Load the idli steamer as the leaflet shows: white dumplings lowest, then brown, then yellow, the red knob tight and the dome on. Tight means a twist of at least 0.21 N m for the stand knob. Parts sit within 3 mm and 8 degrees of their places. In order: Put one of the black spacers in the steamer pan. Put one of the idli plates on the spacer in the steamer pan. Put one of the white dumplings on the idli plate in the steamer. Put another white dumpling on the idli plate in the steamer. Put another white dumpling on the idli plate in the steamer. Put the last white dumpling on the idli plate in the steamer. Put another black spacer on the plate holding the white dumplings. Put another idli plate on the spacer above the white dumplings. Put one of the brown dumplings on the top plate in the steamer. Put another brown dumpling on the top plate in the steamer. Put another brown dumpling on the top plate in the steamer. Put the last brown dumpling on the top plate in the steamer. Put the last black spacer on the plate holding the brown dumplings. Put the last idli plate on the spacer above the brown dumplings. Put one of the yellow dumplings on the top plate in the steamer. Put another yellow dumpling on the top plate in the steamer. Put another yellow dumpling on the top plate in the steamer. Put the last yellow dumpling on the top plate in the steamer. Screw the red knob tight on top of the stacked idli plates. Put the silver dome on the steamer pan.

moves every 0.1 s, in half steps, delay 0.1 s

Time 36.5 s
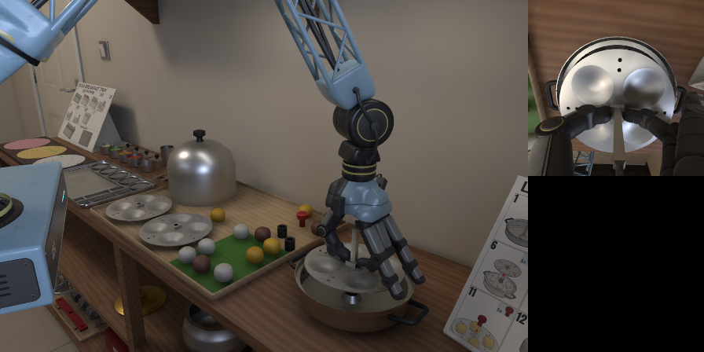C520 R537606428499600498570499429015t500481657i530616664m500520659r470609670e474442416

R503500503473500525500
R505500503470500530500
R505502505470500530500
R505504505472500529500
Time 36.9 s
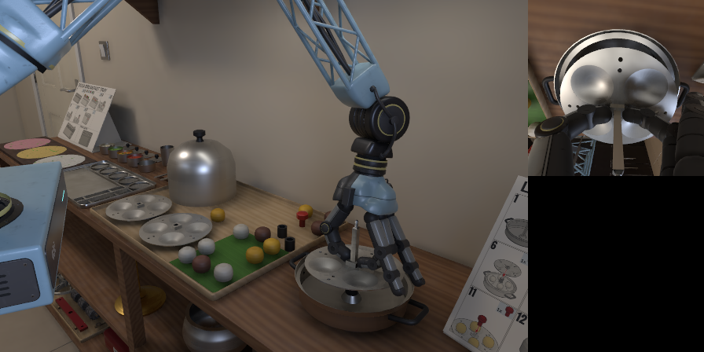C520 R537606428483597483570499429015t500482657i530616664m500520659r470609670e476450427

R505506505473500527500
R503516503481498517500
R502526501
R500524500
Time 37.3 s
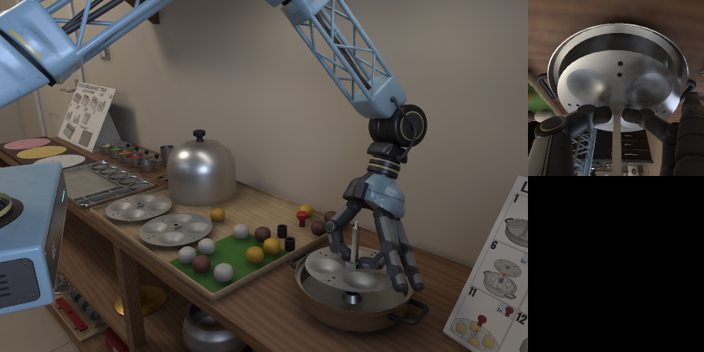C520 R538607428468589467570499429015t500482657i530616664m500519659r470609670e482462435

R500516498r500505496
R500510500500500502500
Ri500498502r500505496
Ri500496503
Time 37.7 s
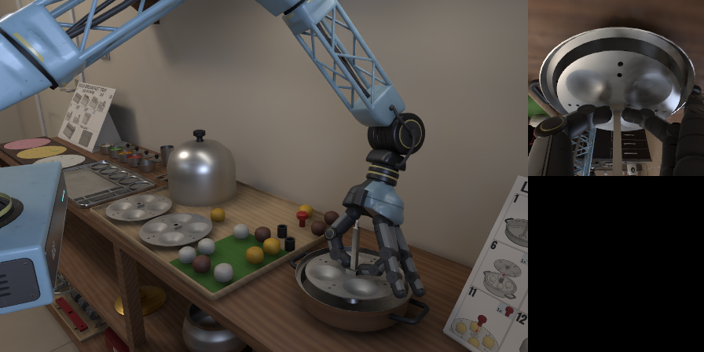C520 R538610428468588466570498429014t500482657i530619662m500519659r470609669e483465436

Ri500494505
Ri500495504
Rt500506497i500498501m500489495r500503498
Rt500501500i500500499m500499500r500501500
R500500500t500499500i500500501m500501500
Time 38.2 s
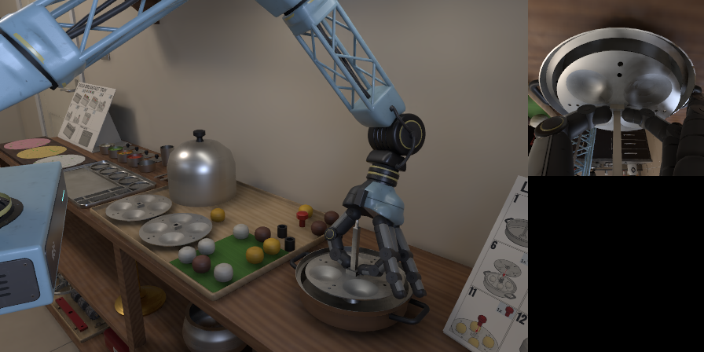C520 R538611428468588466570498429015t500481658i530620661m500519660r470610669e483465436

Ri500502499
Rt500498500i500504497m500502500r500498501
Rt500498500i500499502m500502500r500497502
R500496498502500500500t500493500i500499501m500505500r500506496
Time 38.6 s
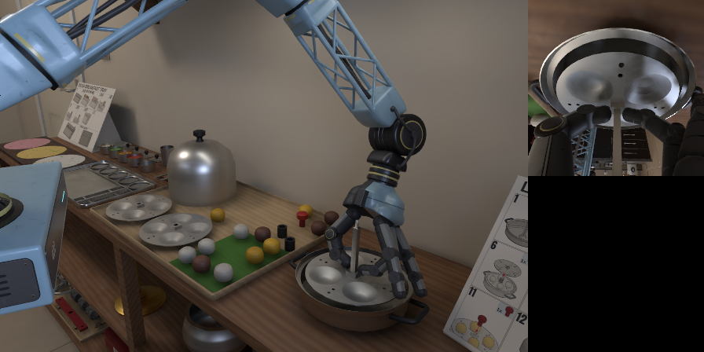C520 R538611429467588466570499429017t500480658i530623658m500521660r470608670e483465436

R500490498505500495500t500490500i500499500m500508500r500512491
R498476499510500489500t500490501i500502498m500508500r500511491
R498462499515500484500t500493500i500504497m500505500r500506495
R497456497518500481500r500505496
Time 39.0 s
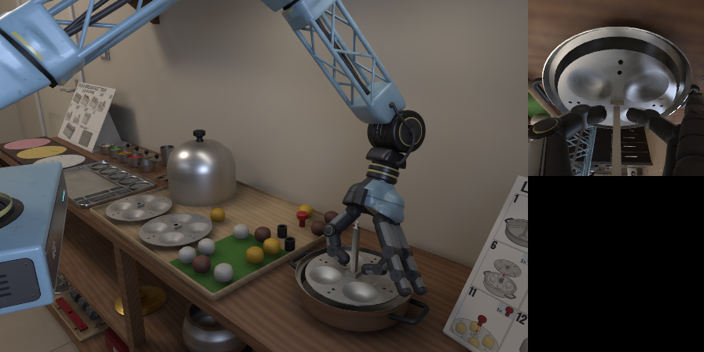C520 R538609428470590469570499429032t500472658i530620661m500528660r470616664e481462434

R497458497518500481500
R498466499515500486500r500505496
R500478500510500491500r500505495
R500488500505500495500
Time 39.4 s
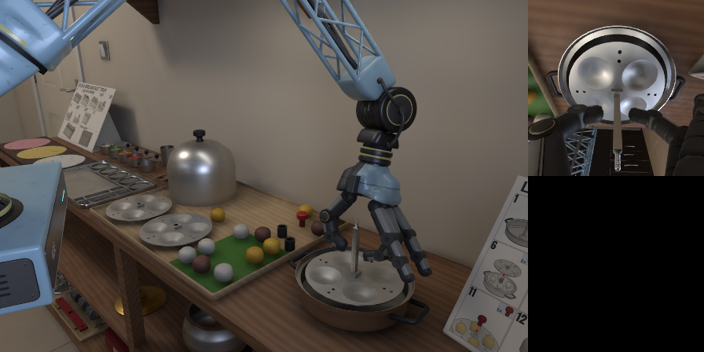C520 R538601428481596480570499429038t500469657i530624657m500530660r470620661e475449427

Rr500504496
R500498500
hold
hold
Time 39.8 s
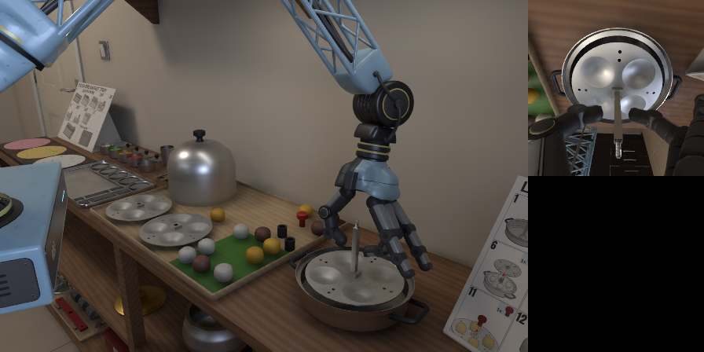C520 R538599428483597482570499429038t500468658i530625657m500530660r470620661e473446426

Rt500498503m500502503
Rt500487513m500515513
Rt500465520m500537519
Rt500449515m500545514
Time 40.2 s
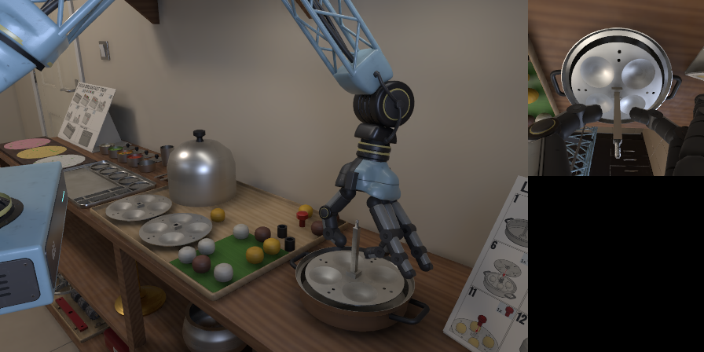C520 R538599428483597482570499429047t500464662i530625657m500535665r470621661e473446426

Rt500455506m500538505
hold
Rt500488497m500513498
hold
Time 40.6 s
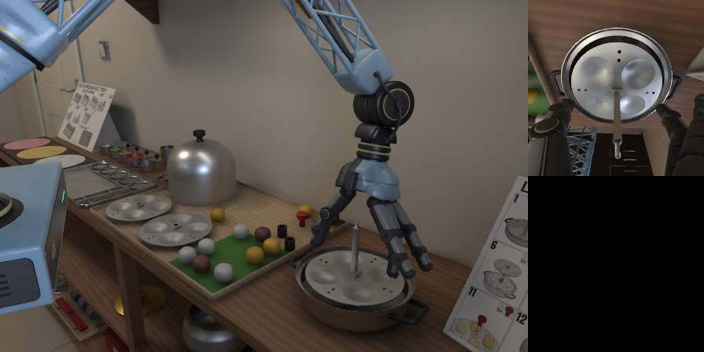C520 R538599428483597482570499429149t500412678i530625657m500584679r470621661e473446426

Rt500498499
R493498496t500502499m500496500r500504496
R481494488502498500500t500506500m500491500
R459486475502494500500t500509500m500489500
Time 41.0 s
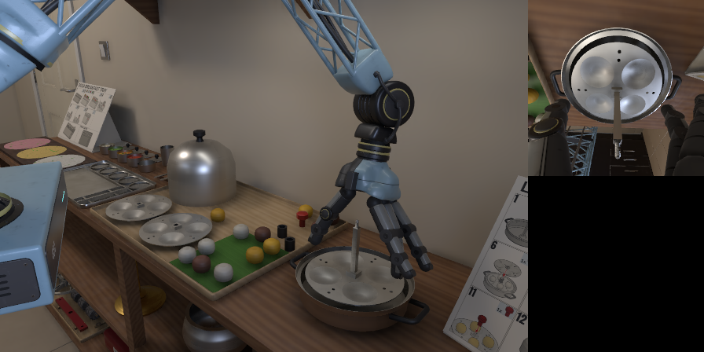C520 R537599428483597482570499429152t500409676i530625657m500589678r470621661e473446426

R434478462503490497500t500510500m500490500
R412474457503488497500t500510500m500490500
R398474458505486497500t500508500m500490500
R391478472505484497500t500506499m500489499e433436460
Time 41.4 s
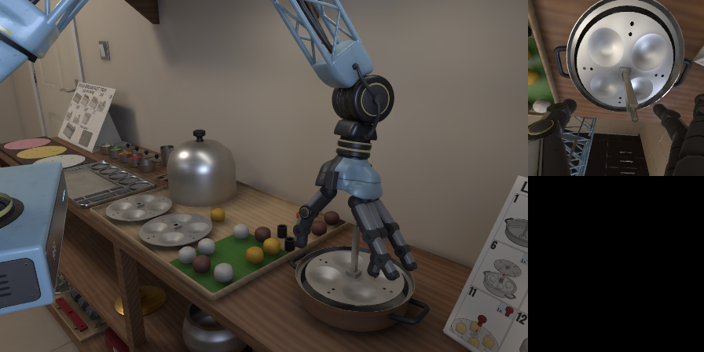C520 R526596422486598483574499433130t500421677i530625657m500575678r470620661e465437421

R387482490505480497500t500506499m500489500e430442465
R385488511505478497500t500507499m500489500
R390496530505478497500t500508499m500489500
R396502549506480499500t500509500m500489500
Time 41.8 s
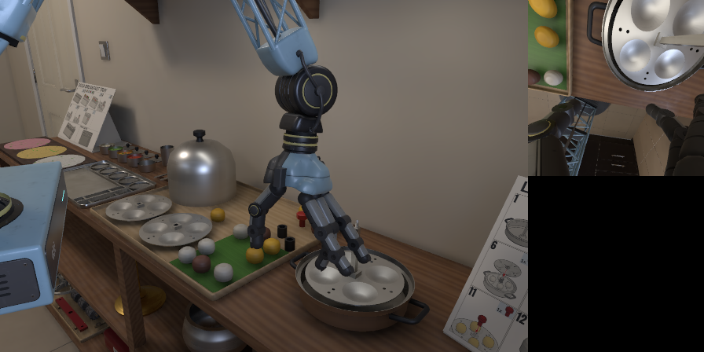C520 R504592419491599486583499444109t500429676i530625657m500561678r470620661e451425414

R404506562508480498500t500509500m500489500
R410510571508478498500t500509500m500489500
R413512576508478498500t500509500m500489500
R416514579508480498500t500509500m500495500
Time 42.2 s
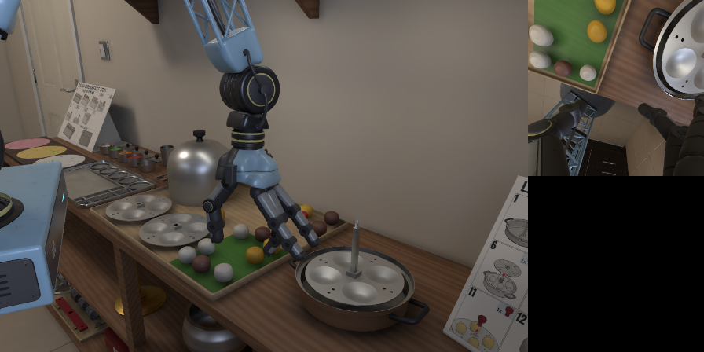C520 R484593430496599489590499456086t500439676i530625657m500547678r470620661e440421416

R418514581508480500500t500509500m500495500
R420514580508480500500t500510500m500495500
R423516582508480500500t500510500m500496500
R420520580510480500500t500511500
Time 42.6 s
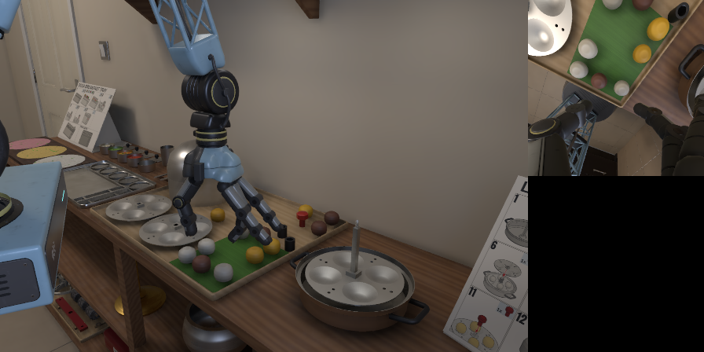C520 R466596449499600494596499471065t500450676i530625657m500539678r470620661e432421424

R420524578510480500500t500505499i500498502m500491498r500504497
R433536563508482500500t500501500i500501500m500499500r500505496
R453550544506488501500t500502500
R474554522504494501500t500503500
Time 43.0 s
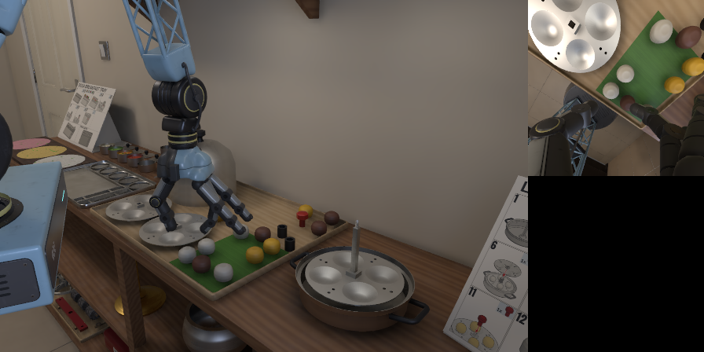C520 R452601462500600499599500483054t500457675i530624657m500534677r470623659e429423431

R492542508
R499524502t500502500m500501500
R502510500
R501502498500500500500
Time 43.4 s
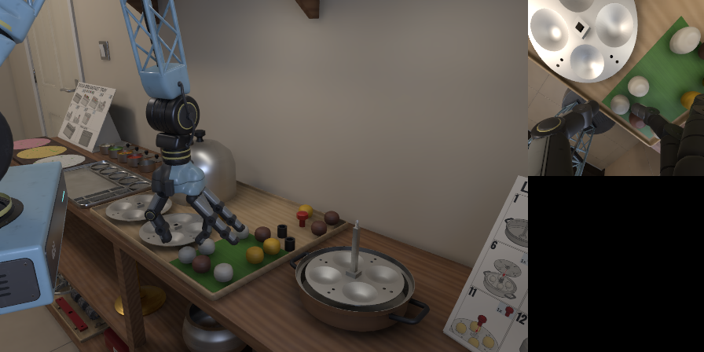C520 R449610465500600500599500486054t500459676i530624657m500537678r470623658e433429439

hold
hold
R504498493
R509496486
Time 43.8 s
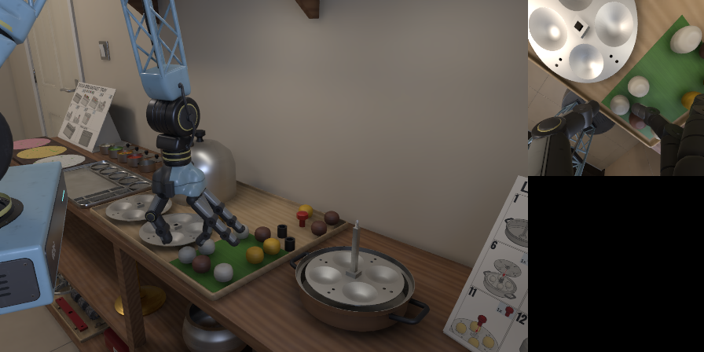C520 R449610465500600500599500486054t500460676i530624657m500537678r470623658e433429439

R510496481
R509496486
R506498490
R503498497
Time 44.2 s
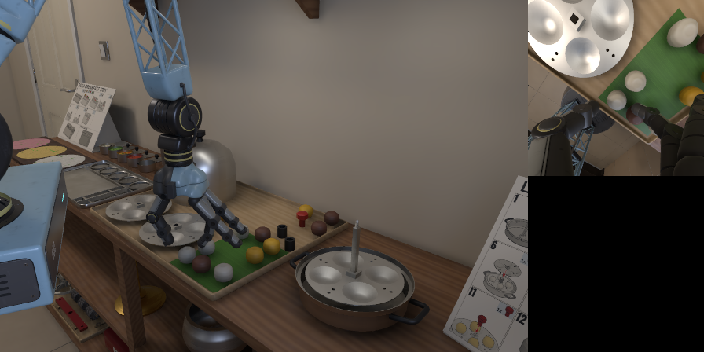C520 R451609462500600500599500486054t500460676i530624657m500537678r470623658e434428437

hold
hold
hold
R500510500t500501500m500498500
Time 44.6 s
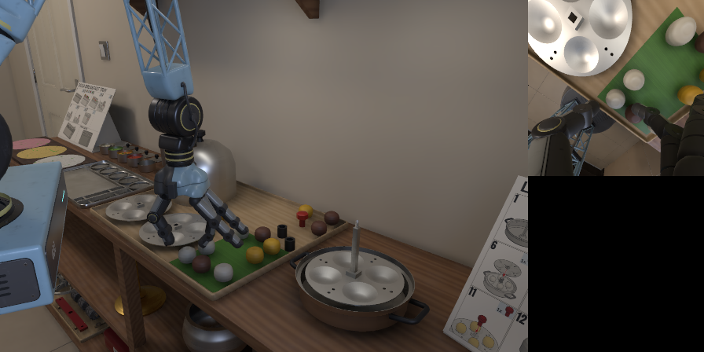C520 R451609462500600500599500486054t500460676i530624657m500537678r470623658e434428437

R500520502t500505500m500495500
R500530502
R500532502t500505500m500495500
R498524500t500505500m500495500
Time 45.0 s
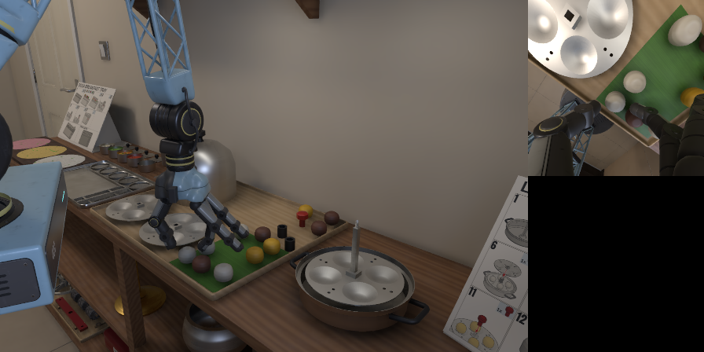C520 R451612462500600500599500486047t500463676i530624657m500534678r470623658e436431440

R500516500t500505500m500495500
R500506498t500505500m500495500
Rt500504500m500495500
Rt500501500m500499500
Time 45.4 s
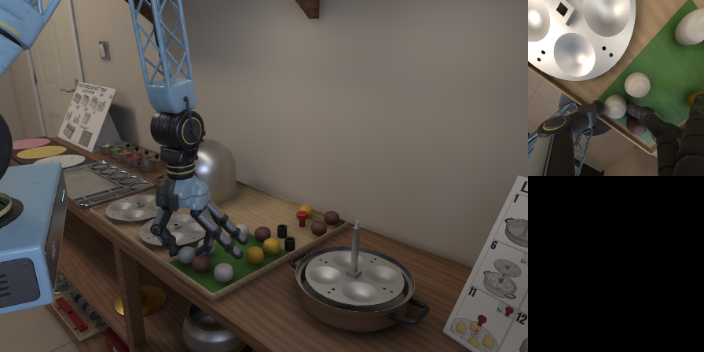C520 R451616462500600500599500486037t500468676i530624657m500528678r470623658e438434443

R500498500t500503499i500498501m500494498r500499501
R500486500t500504499i500494505m500493498r500495504
R501468498t500505499i500492507m500492498r500492506
R511442485i500494504r500492506
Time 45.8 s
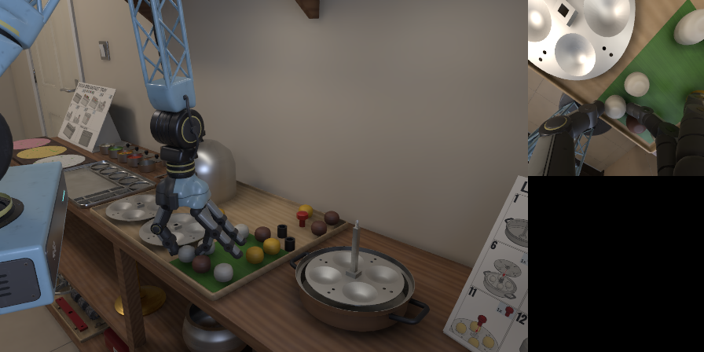C520 R451615462500600500599500486034t500469676i530617663m500527678r470620661e438433442

R524424472500502500500t500505499i500496503r500492506
R542424453500506500500t500505499i500497502r500492505
R557438437500508500500i500494504r500492505
R569456426498508500500t500505499i500496503r500493504
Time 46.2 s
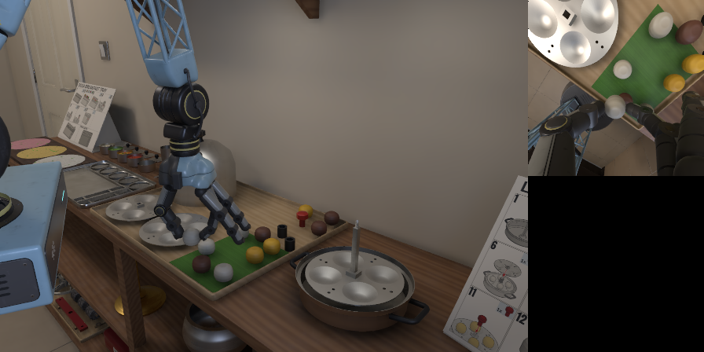C520 R457601455500600500599500484033t500470676i530612667m500526678r470609669e433423428

R576468422498508500500i500496502m500493498r500493504
R581476423500508500500
R583482425500508500500i500500499r500496502
R588486430500508500500i500497502e538500450
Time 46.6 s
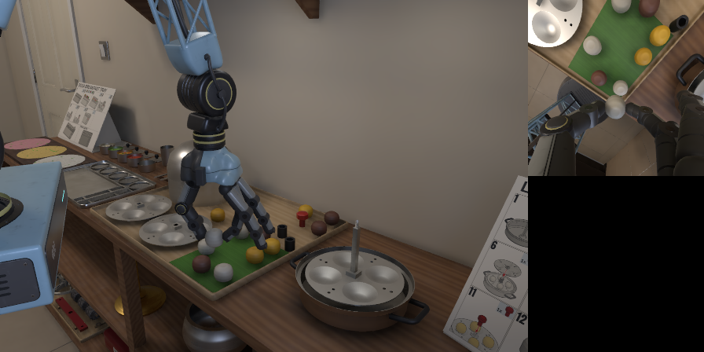C520 R474594438500600501597500478032t500470676i530607670m500525678r470601673e439418411

R590490436498508499500i500494503e539504458
R595494441498508499500e544510467
R598498444498508499500e545514475
R602504451500510500500e551520480
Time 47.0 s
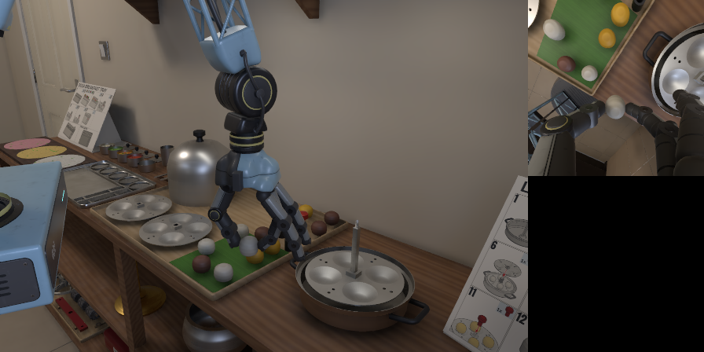C520 R493593426500600500596500472031t500471676i530601673m500525678r470600674e447420403

R605508457500510500500e556526485
R607512465500508498500e559530488
R606514469500508498500
R605518473500508498500
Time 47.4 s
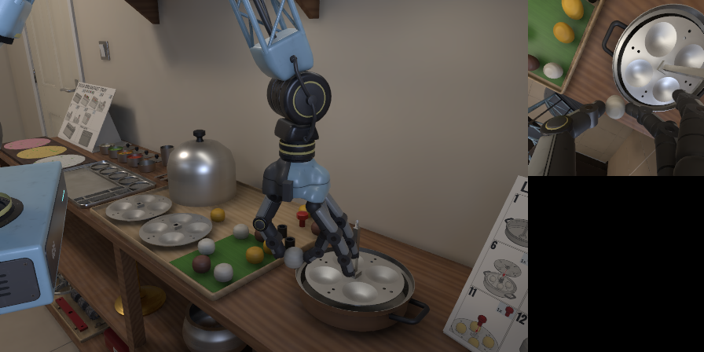C520 R511594419500600500594500467031t500471676i530600673m500525677r470600674e456424400

R605520475500508498500
R594520482500506498500
R577516486500506498500
R553510492500504498500
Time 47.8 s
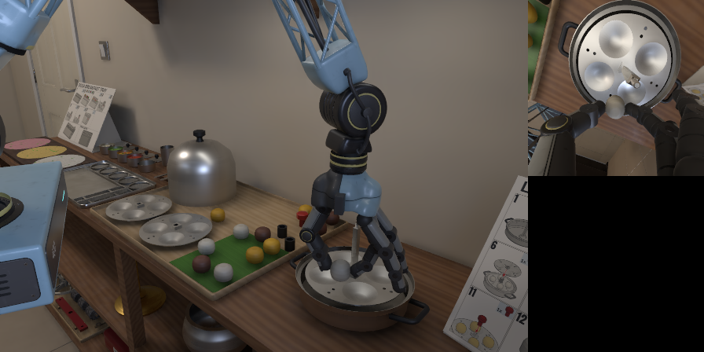C520 R531598415499600500593501463031t500471676i530600673m500525677r470600674e469432398

R534506496
R516502498
hold
hold
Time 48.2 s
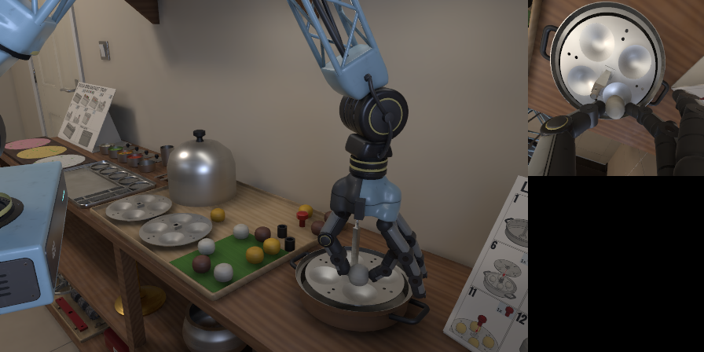C520 R538600414500600500592500461031t500471676i530600673m500525677r470600674e473435398

hold
hold
R502510501
R507520503
R507530503
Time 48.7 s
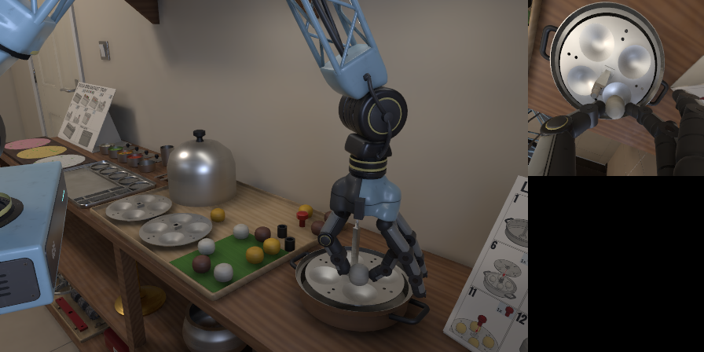C520 R538600414500600500592500461031t500471676i530600673m500525677r470600674e473435398

R504532501
R500526500
R500516500
R500508500
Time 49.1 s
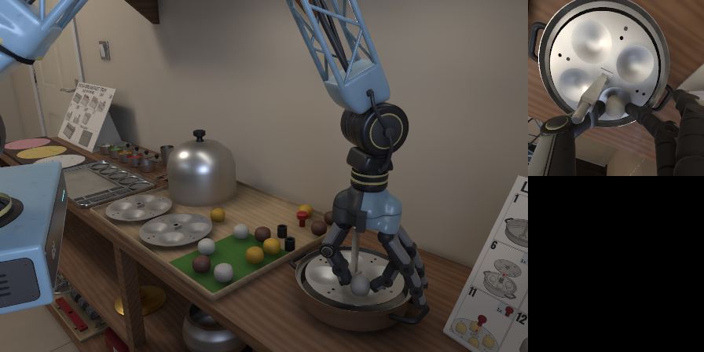C520 R539606414500600500592500461031t500471676i530600673m500525677r470600674e478439400

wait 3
Rt500502499m500497499
R500498500t500501500m500499500
Rt500499500m500501500
Rt500499500
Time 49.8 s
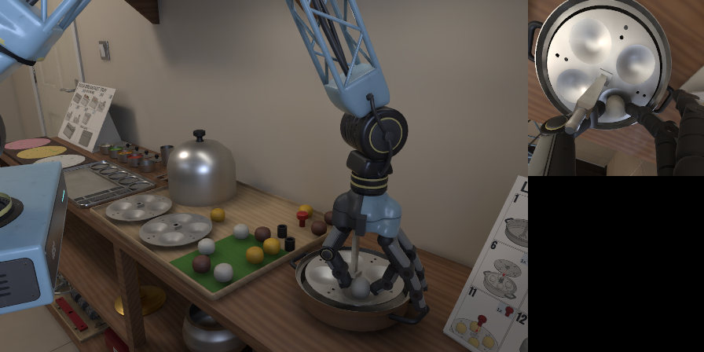C520 R539607414500600500592500461032t500470676i530600673m500525678r470600674e478440400

Rt500498500m500501500
R500496500m500501500
R500484500t500495500i500507496m500506500r500507496
R496466499t500492500i500514491m500510500r500515491
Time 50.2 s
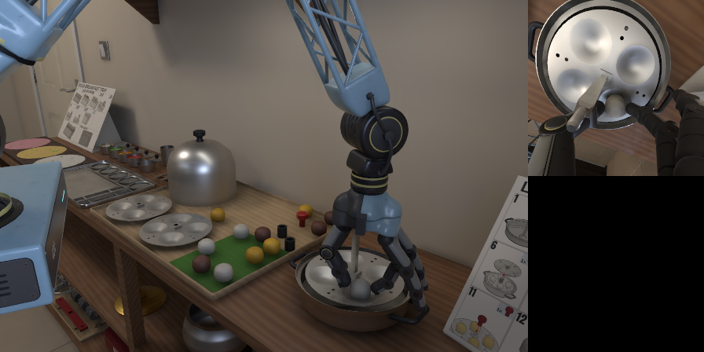C520 R539606414500600500592500461035t500469676i530601673m500527678r470601673e478440400

R484438493500498500500i500518488m500509500r500516490
R467416489500494500500t500495500i500515489m500506500r500514490
R441414485500488500500r500510492
R416428485500480502500i500506495r500507494
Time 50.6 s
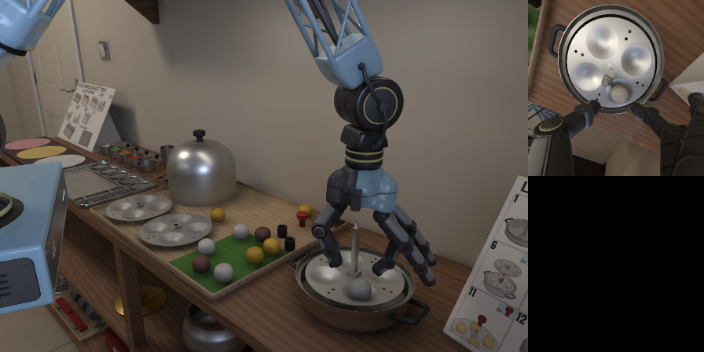C520 R532591412501600500594499465053t500461676i530620660m500537678r470620661e465429396

R398448495500476502500
R392464511499472502500r500502498
R389484534499470502500
R395504551499468502500
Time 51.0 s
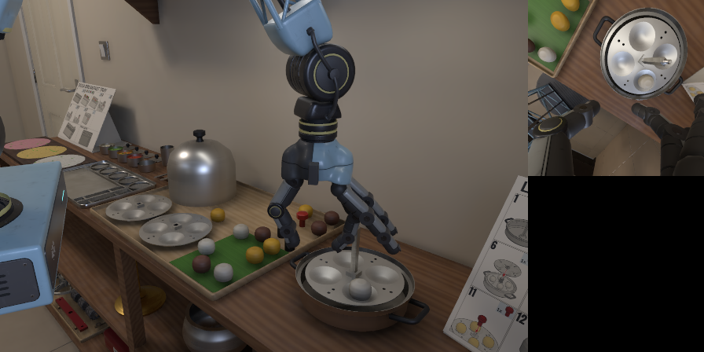C520 R514583413501600500598499480053t500461676i530624657m500537678r470624657e452420393

R402524562500470502500
R411538566500472502500i500501500
R417552567500472502500
R421560566500474502500
